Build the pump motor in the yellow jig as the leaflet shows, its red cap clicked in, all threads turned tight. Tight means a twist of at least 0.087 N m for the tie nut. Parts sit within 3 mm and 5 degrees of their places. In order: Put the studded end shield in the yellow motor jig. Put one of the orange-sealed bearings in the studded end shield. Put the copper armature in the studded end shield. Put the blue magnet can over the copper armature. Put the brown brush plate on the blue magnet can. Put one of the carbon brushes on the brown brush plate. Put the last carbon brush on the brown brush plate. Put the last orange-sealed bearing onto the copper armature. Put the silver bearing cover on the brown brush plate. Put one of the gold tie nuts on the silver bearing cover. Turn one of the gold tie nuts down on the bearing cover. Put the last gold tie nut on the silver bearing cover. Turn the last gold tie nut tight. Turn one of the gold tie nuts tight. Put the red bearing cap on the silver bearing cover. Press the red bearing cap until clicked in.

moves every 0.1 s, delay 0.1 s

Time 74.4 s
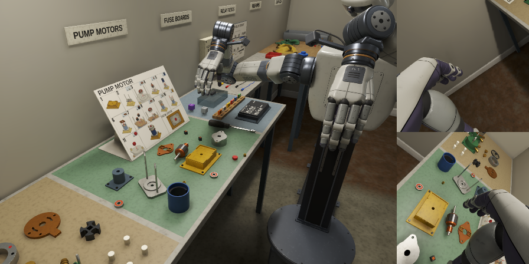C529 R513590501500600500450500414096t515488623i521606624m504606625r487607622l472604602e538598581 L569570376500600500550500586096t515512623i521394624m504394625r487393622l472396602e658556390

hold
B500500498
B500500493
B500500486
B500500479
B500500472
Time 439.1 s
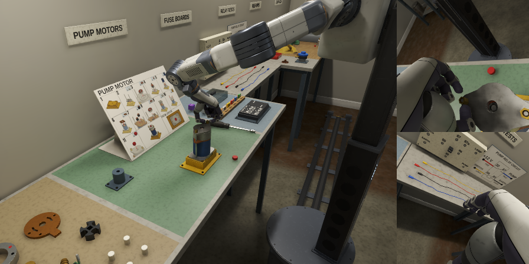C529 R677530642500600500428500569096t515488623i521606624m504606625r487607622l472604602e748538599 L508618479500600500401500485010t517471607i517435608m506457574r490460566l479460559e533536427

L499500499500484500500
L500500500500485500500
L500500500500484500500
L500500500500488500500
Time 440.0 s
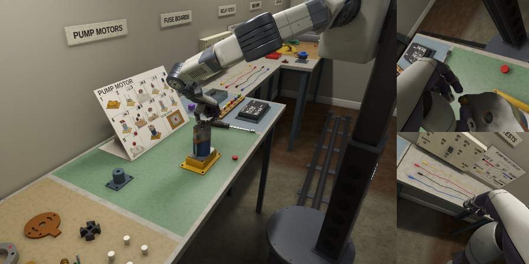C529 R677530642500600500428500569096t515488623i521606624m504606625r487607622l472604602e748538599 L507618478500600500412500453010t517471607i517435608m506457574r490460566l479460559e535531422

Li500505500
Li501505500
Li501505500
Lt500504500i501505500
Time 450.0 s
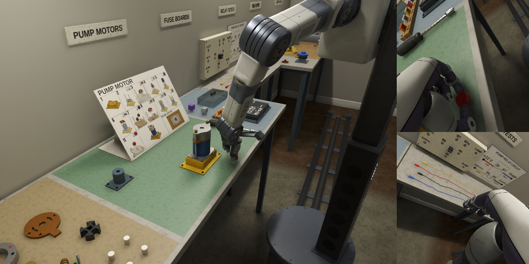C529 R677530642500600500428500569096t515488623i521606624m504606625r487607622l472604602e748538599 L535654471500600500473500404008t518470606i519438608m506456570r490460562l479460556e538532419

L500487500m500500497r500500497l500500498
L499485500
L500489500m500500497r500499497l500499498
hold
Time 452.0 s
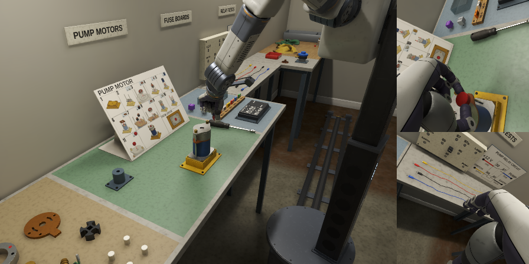C529 R678530642500600500428500569096t515488623i521606624m504606625r487607622l472604602e748538599 L511610469500600500518500402009t518470607i518438608m506455563r490458556l478458551e545493415

L474517497500494500500
L491518499
L499512500
L500503501
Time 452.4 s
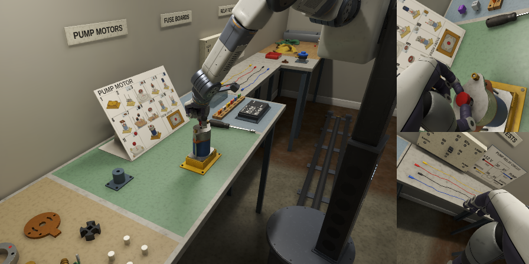C529 R677530642500600500428500569096t515488623i521606624m504606625r487607622l472604602e748538599 L501615468500600500525500403009t518470607i518438608m506455563r490458556l478458551e541500416

hold
hold
L500502500
L500504499
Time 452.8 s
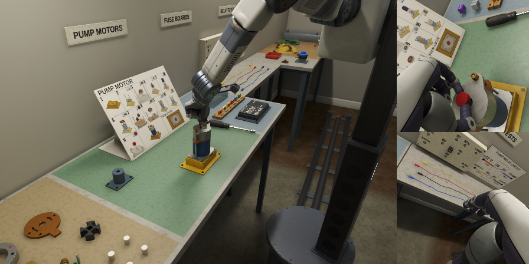C529 R677530642500600500428500569096t515488623i521606624m504606625r487607622l472604602e748538599 L501616468500600500525500403009t518470607i518438608m506455563r490458556l478458551e541501416

L500505500
hold
hold
L499501499
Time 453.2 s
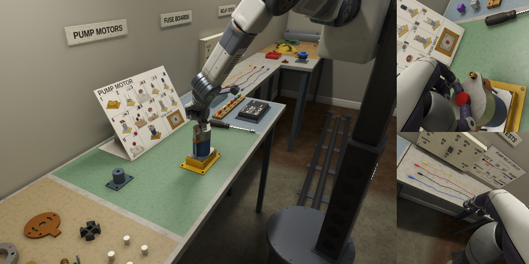C529 R677530642500600500428500569096t515488623i521606624m504606625r487607622l472604602e748538599 L501617468500600500525500403009t518470607i518438608m506455563r490458556l478458551e541502416

L500501499
hold
L501500500t499492496r500499500
L501500501
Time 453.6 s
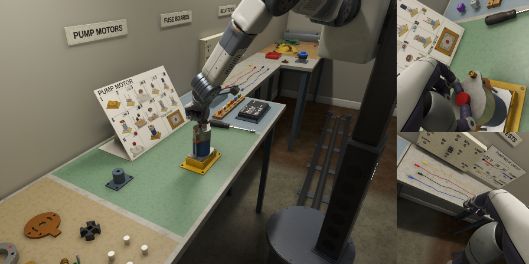C529 R677530642500600500428500569096t515488623i521606624m504606625r487607622l472604602e748538599 L501617468500600500525500403009t518470607i518438608m506455563r490458556l478458551e541502416

hold
L500501501
L499502500
hold
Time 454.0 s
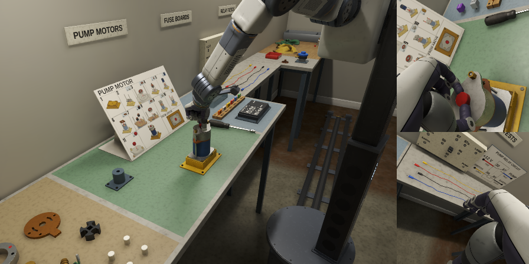C529 R677530642500600500428500569096t515488623i521606624m504606625r487607622l472604602e748538599 L501618468500600500525500403009t518470607i518438608m506455563r490457556l478458551e541502416

hold
L500500500
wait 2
Lt500494497i502508496
Lt500498499i501503499
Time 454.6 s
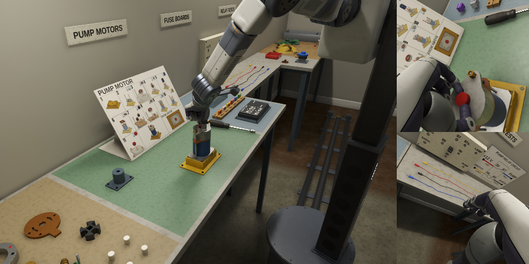C529 R677530642500600500428500569096t515488623i521606624m504606625r487607622l472604602e748538599 L501618468500600500525500403009t518470607i518438608m506455563r490457556l478458551e541503416

Lt500501500i500499500
Lt500504500i499497500
Lt499506501i499495499
Lt499508501i499492499m500501505r500502503l500502503
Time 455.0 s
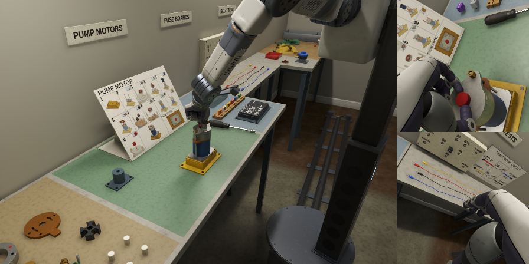C529 R677530642500600500428500569096t515488623i521606624m504606625r487607622l472604602e748538599 L501618468500600500525500403012t518472607i518436608m506455563r490457556l478458551e541503416

Lt499504500m500500506r500503504l500501503
Lt500501499i500497500m500500506r500502507l501502506
L500498500m500500506l501501503
L500490500m500501505r500500503l501502504
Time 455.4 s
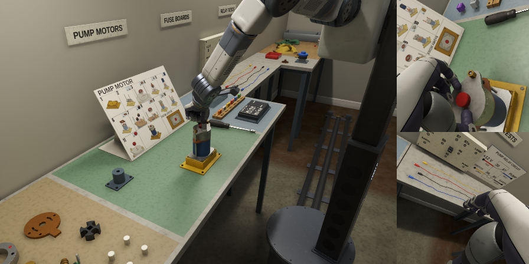C529 R677530642500600500428500569096t515488623i521606624m504606625r487607622l472604602e748538599 L501618468500600500525500403020t517477607i517429608m506456569r490460561l478460555e541503416

L500480500r500500502l501501503
L500474500m500500502r500500502e508478499
L500475500r500500502
L500484500r500500502l500500501
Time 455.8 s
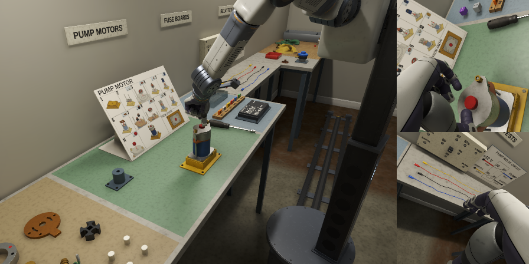C529 R677530642500600500428500569096t515488623i521606624m504606625r487607622l472604602e748538599 L501611468500600500525500403019t517477607i517429608m506457574r490460564l479461559e542497416

hold
hold
hold
hold
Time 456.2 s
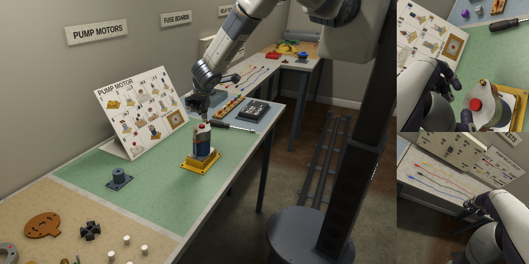C529 R677530642500600500428500569096t515488623i521606624m504606625r487607622l472604602e748538599 L501608468500600500525500403019t517477606i517429608m506456574r490460566l479461559e543494416

hold
Lt513493503i499491504m500500506r500500501
Lt536476500i500469509m498490532r500500517l500501504
L500500500t548456490i505443500m497447551r496474548l496492529
Lt538442475i506443489m498403530r490422547l488458544
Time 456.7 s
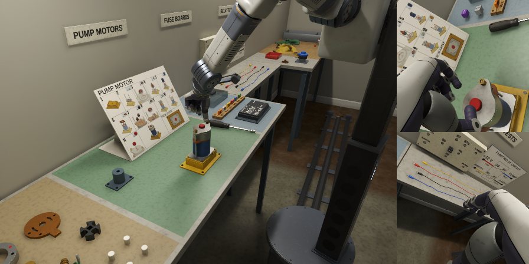C529 R677530642500600500428500569096t515488623i521606624m504606625r487607622l472604602e748538599 L501608468500600500525500403018t530470610i516419613m506457583r490460569l479462560e543494416

Lt509441466i508460482m500401496r492402518l479423525
Lt491457472i506483488r496423489l481428501
Lt488479486m501486491r501466482l493458487
Lt493497500i499508509m500506505r501490491l500486491
